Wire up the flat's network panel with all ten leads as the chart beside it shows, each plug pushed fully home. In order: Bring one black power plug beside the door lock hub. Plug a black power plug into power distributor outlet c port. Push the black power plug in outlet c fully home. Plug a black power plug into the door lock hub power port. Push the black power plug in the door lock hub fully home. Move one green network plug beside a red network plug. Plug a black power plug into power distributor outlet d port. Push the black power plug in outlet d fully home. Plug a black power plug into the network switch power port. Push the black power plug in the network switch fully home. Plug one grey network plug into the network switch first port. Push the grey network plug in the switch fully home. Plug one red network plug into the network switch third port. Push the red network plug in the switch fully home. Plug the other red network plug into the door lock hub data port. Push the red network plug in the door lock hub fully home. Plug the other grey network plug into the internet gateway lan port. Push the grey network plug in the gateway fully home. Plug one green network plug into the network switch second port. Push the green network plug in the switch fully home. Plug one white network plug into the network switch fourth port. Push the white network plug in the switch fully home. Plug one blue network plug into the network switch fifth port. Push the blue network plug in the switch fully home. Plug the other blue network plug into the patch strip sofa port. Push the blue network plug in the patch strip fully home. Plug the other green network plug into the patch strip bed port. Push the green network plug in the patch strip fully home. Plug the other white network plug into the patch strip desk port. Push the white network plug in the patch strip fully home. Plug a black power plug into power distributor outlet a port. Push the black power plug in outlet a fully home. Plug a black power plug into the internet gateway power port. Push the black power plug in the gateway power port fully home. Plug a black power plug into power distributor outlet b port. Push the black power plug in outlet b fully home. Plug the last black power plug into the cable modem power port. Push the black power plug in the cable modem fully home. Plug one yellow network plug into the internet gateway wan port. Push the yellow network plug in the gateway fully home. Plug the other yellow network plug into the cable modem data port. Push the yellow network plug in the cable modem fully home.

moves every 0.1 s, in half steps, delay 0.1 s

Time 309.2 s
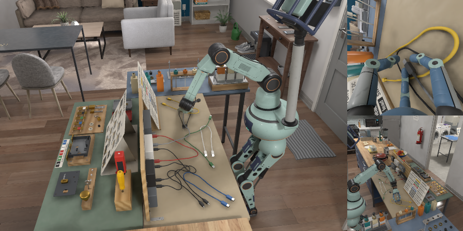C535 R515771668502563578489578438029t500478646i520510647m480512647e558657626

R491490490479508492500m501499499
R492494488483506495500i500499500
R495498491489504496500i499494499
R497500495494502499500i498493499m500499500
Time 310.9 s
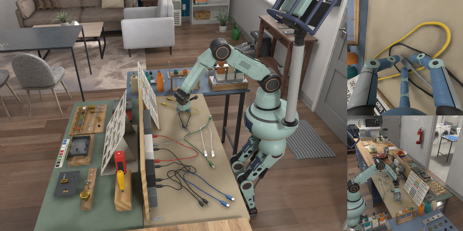C535 R513772665508579561489562422027t500478647i519509646m481509646e560653631

Rt500506500i495499500m506499500
Rt500506500i495499500m506499500
Rt500506500i496499500m505499500
Rt500506500i500501500m501501500
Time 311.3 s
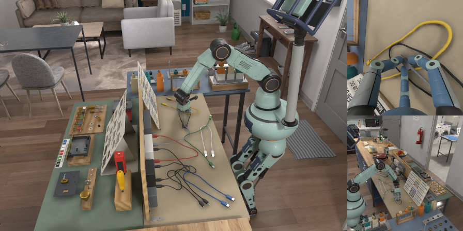C535 R513772665508579561489562422015t500486647i514507647m485507647e560653631

Rt500506499
Rt500502499i498500499m503500499
Rt500506496i491496496m511496495
Ri490495496
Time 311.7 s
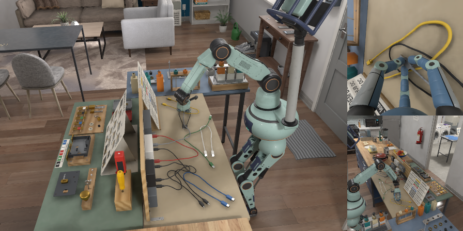C535 R513772665508579561489562422012t500491647i514507647m485507647e560653631

Rt500506497i490495495m511495495
Ri489495495m512495495
Rt500506497i488495494m513495494
Rt500507497i487494494m514494493
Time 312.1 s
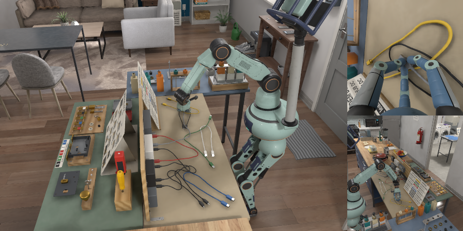C535 R513772665508578561489562422008t500492645i513506646m487505647e560653631

R500500500t500508496i486494493m515494492
R500498500i485493492m516493491
R500492500t500509495i484493491m517493491
R500488500t500509495i483493491m517493490
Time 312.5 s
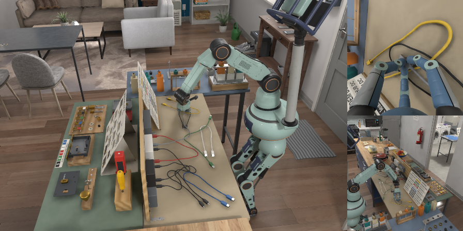C535 R513772665509578561489562422007t500494645i513505647m487505647e560653631

R500480500
R502474500t500507496i484493491
R500468500
R498464500
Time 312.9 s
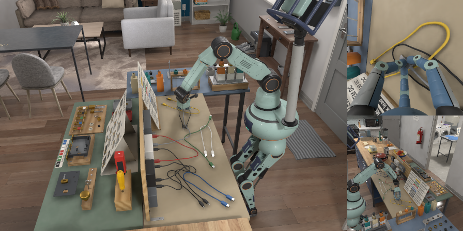C535 R514768665509579561489562422006t500495644i513505647m487505647e562650631

R499454492500496500500
R499436482500490500500
R497420461502484500500
R494412438502476500500
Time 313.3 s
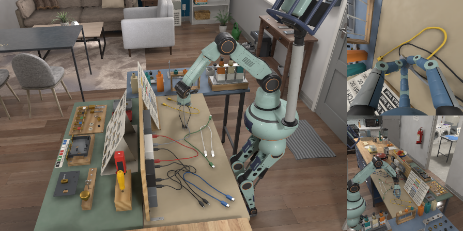C535 R513757663506579562492562422006t500495644i513505647m487505647e568643631

R493414420502470498500
R492422405502466498500
R491438399502464500500
R491446389502462500500
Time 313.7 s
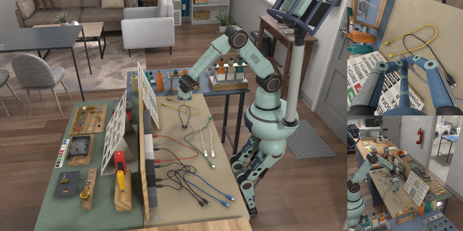C535 R511738646492578563509563423006t500495644i513505647m487505647e580633625

R493458387504460501500
R492466383502456502500
R491472385502456502500
R492476381502454502500
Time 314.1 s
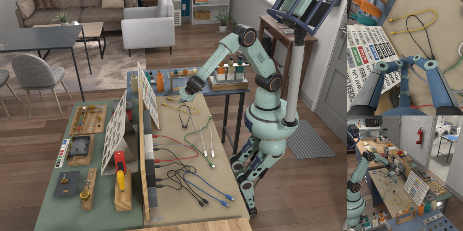C535 R509728621472576559532565431006t500495644i513505647m487505647e588629618

R494482381502454502500
R492486379502454502500
R490490379500454502500
R490492383500454502500
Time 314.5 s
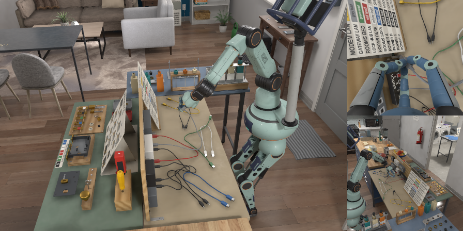C535 R506724594452574547553567447006t500495644i513505647m487505647e592629610

R488490380500454502500
R488492380500454502500
R483492384499456504500
R480490381499458504500
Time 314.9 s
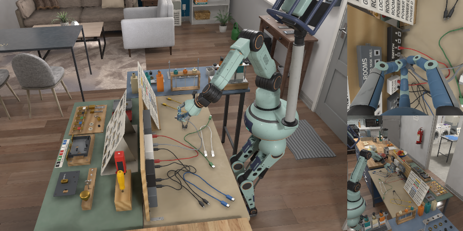C535 R503721564437573526568568471006t500495644i513505647m487505647e593632602

R476490382499460504500
R471490383500462502500
R464492388500464502500
R456498399497470504500
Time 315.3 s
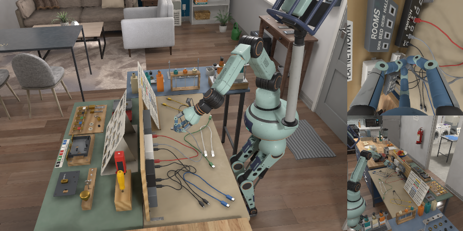C535 R498719540432572509572569490006t500495644i513505647m487505647e591637595

R453506417497476504500
R452512439498482502500
R456516462498490502500
R463518479498494502500
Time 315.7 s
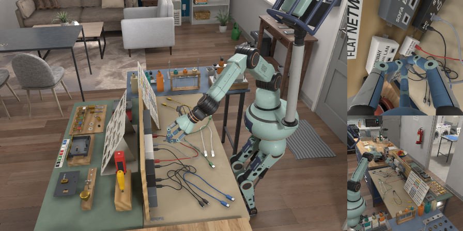C535 R489720521430572496572570503006t500495644i513505647m487505647e586648587

R469518489
R475516494
R482512497
hold
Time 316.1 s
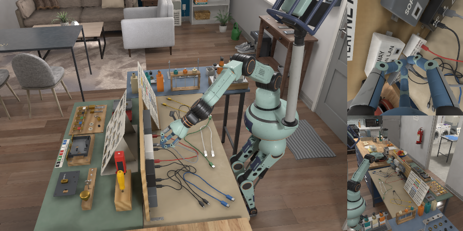C535 R482724517430571494571570504006t500495644i513505647m487505647e581655584

hold
hold
hold
hold
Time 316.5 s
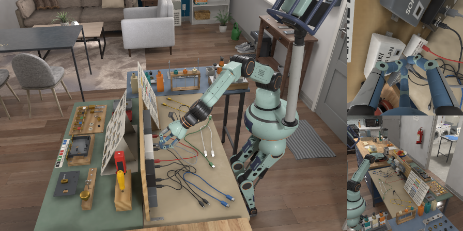C535 R481724517430571494571570504006t500495644i513505647m487505647e581656584

hold
hold
hold
hold
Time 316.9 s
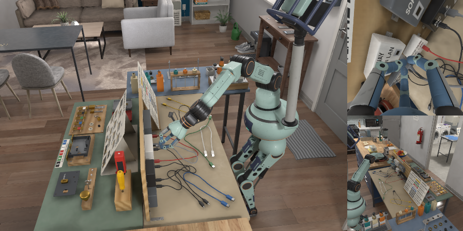C535 R481724517430571494571570504006t500495644i513505647m487505647e581656584

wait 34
Rt500506497i483494491m516493491
hold
hold
hold
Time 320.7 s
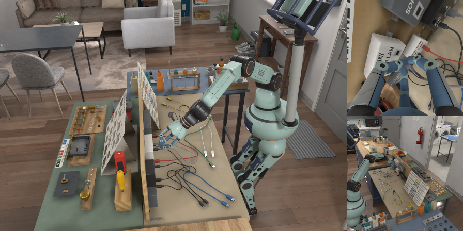C535 R481724517430571494571570504006t500495644i513505647m487505647e581656584

hold
hold
hold
hold
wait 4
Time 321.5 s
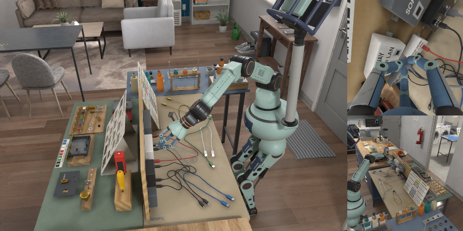C535 R481724517430571494571570504006t500495644i513506647m487505647e581656584

R496500501501498508500
R490500500503498517500
R490500498502498513500
R490502498
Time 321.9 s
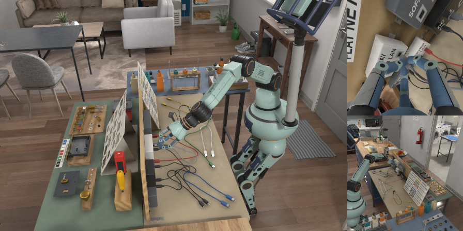C535 R480724517425566494566575506006t500496644i513506647m487505647e581656584

R490500500500500502500
R492500499
R494500499
R494500499
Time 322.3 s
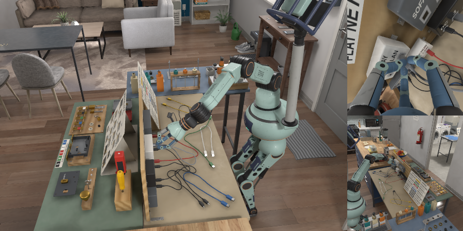C535 R478724517424565494565576506005t500496644i513506647m487504647e581657583

Rt500504498m518495491
Ri483493491
hold
Ri484493491
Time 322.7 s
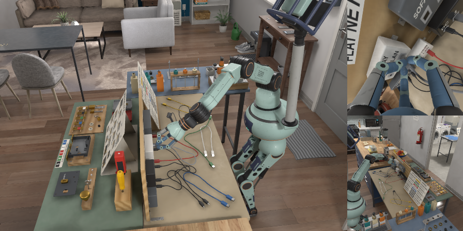C535 R478724517424565494565576506005t500497644i513506647m487504647e580658583

hold
Ri483493491
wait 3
R494502501t500505497i481492489m520494489
R490502500t500506496i480492488m521494488
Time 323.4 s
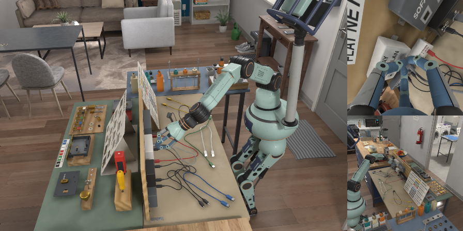C535 R478724517424565494565576506005t500497644i513505647m487504647e580657583

R488502498i480491488m521493488
R488502500t500505497
R490502500i480492488
R490502500
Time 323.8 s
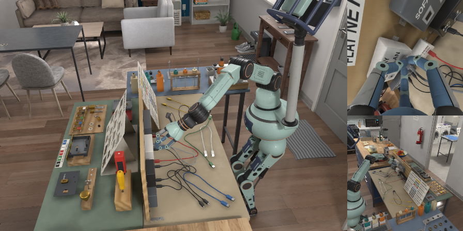C535 R476724517424565494565576506004t500498643i513506646m488505647e579659583

R488504500
R488504500m521493488
Rt500504498
Rt500503499i485493492m516494492
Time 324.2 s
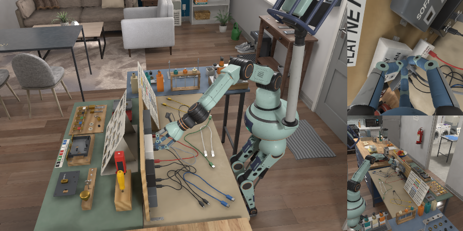C535 R476724517424565494565576506004t500498643i513506646m488505647e579660582

R496502499t500501500i494498498m506498498
R502502500t500499500i501500500m499500500
R502502500t500497500i502502500m497501500
R506500501t500495500i503502500m497502500
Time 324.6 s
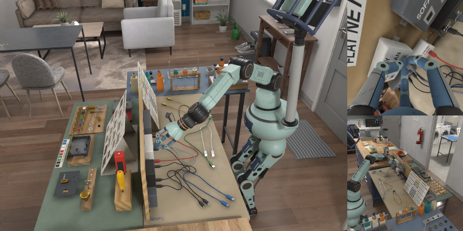C535 R476724517424565494565576506006t500497643i514506647m487506647e579659583

R528494503t500496500
R548490506m499501500
R536492504t500495502i499500500m501500500
R514498502t500493503m501501500
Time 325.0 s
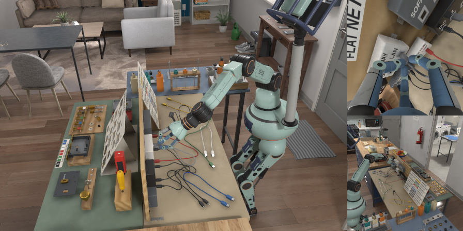C535 R482723517424565493565576506013t500493643i517508647m484507647e583654584

R500502500t500493503i498500500
Rt500495502
Rt500497501
hold
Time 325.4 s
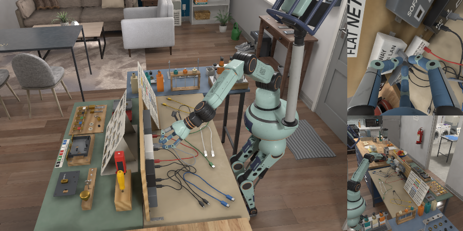C535 R483723518424565494565576506017t500485646i515508647m485508647e583653584

Rt500499500
Rt500499500
Rt500505500i495497500m506497500
R496500499t500505500m506497499
R494502499t500505500i495497499m506497499
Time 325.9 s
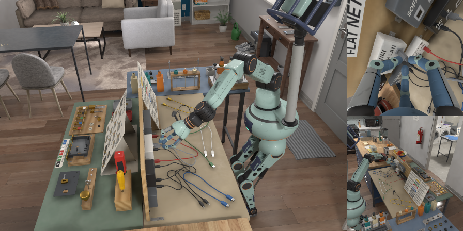C535 R483723518424565494565576506013t500486647i513507647m487507647e583653584

R494504499t500505500i494497499m506497499
R494504499t500505500
R496504499t500505500i496498500m504498500
R496504499t500505500i496498500m504498500
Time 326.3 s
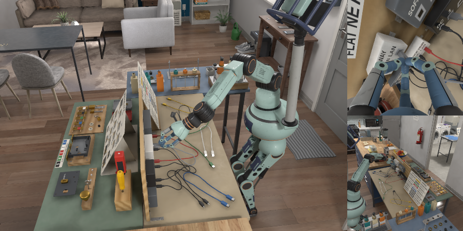C535 R482724517424565494565576506001t500492647i507504647m493504647e583654584

R494502499t500504498i495497497m505497497
R492500501
R488496500t500520487i475485481m525485481
R484494499t500533475i461477460m539477460
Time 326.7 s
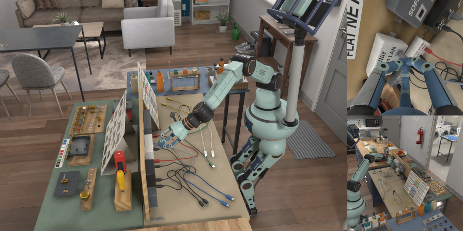C535 R481723517425565494565576506000t500495646i507505647m493505647e582655584

R480494499500500502500t500538465i455473442m545473441
R478496498t500535467
R476496498
R474496500t500531470
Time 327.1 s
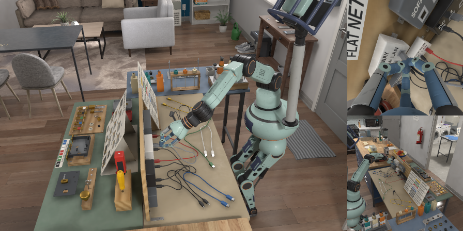C535 R481722517425566494565576506000t500501643i507507647m493507647e582655583

R476496500
hold
hold
R474496500
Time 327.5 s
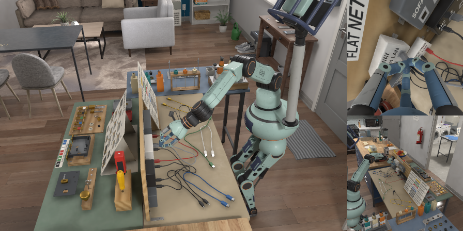C535 R480722517425566494566575506000t500502642i507507647m493507648e581656583

R472494499
Ri455471441
R470496499
Ri455470441
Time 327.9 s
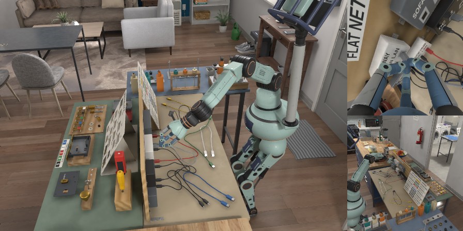C535 R480722517425566494566575506001t500503642i507509648m493508648e581656583

Rt500529472
Rt500528472
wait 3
R472500499
R471500501
R471498503
R471496501
R472494499
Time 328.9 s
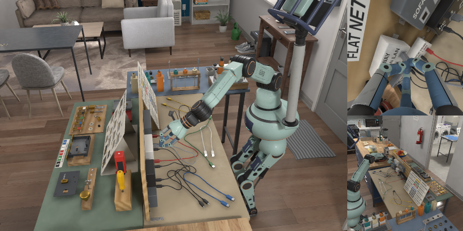C535 R480722517425566494566575506002t500504641i507509648m493509648e581656583

R472496497
R472498495
R472498497
R472498499
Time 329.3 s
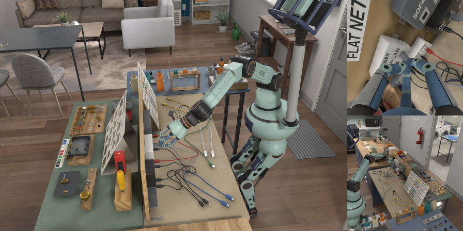C535 R480722517425566494566575506002t500504641i507509648m493509648e581657583

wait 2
R472500499
R474502500
R474504500
R474506500
R476506500
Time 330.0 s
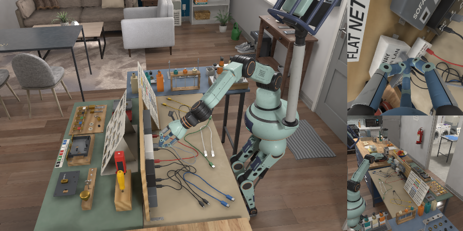C535 R480722517425566494566575506001t500504642i507508648m493508648e581656583

R476506498
R476506498
hold
hold
hold
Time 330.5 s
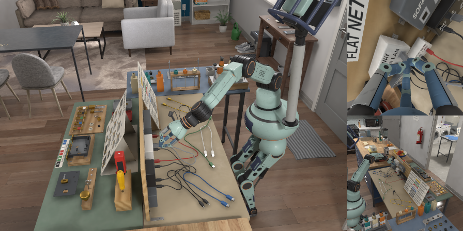C535 R480722517425566494565575506001t500504642i508508648m493508648e581656583

R490502498500500502500
R502502498500500500500t500528473i455471443m544470442
R508500499t500518483i463475460m537475460
R510498500t500498498i486489487m514489487
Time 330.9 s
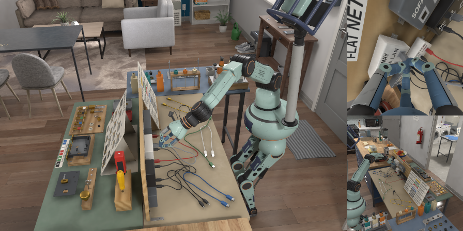C535 R480723517425566494566575506000t500503642i507506647m493507647e581655583

R514492500t500482504i506502498m493501498
R518484501t500482504i509505499m490504499
R518482503i508505501
R517482505500502500500t500493502m495503501
